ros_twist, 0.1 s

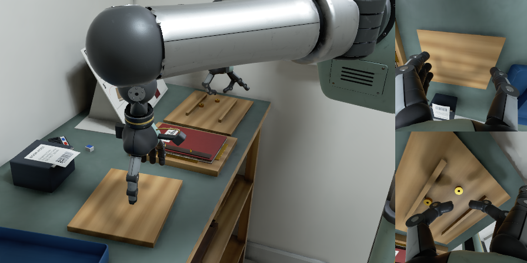R 593 -399 47, -5 -5 -100, -57 -82 7, 27, tips 0 -23 129, 23 102 129, 0 21 131, -23 102 129. L 429 280 111, 4 -13 -99, -31 94 -13, 118, tips 0 69 145, 23 -67 147, 0 -67 147, -23 -67 147. Base. Camera -74 935 654, 44 -77 -46, -86 -51 5

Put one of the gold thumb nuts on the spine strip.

right_twist: {linear: {x: 0.040, y: -0.018, z: -0.113}, angular: {x: 0.00, y: -0.04, z: -0.04}}
right_gripper: {position: 0.027}
right_thumb: {thumb_x: 0.000, thumb_y: 0.000, thumb_z: 0.000}
right_index: {index_x: 0.000, index_y: 0.000, index_z: 0.000}
right_middle: {middle_x: 0.000, middle_y: 0.000, middle_z: 0.000}
right_ring: {ring_x: 0.000, ring_y: 0.000, ring_z: 0.000}
left_twist: {linear: {x: 0.000, y: 0.000, z: 0.000}, angular: {x: 0.00, y: 0.00, z: 0.00}}
left_gripper: {position: 0.118}
left_thumb: {thumb_x: 0.000, thumb_y: 0.000, thumb_z: 0.000}
left_index: {index_x: 0.000, index_y: 0.000, index_z: 0.000}
left_middle: {middle_x: 0.000, middle_y: 0.000, middle_z: 0.000}
left_ring: {ring_x: 0.000, ring_y: 0.000, ring_z: 0.000}
cmd_vel: {linear: {x: 0.000, y: 0.000}, angular: {z: 0.00}}
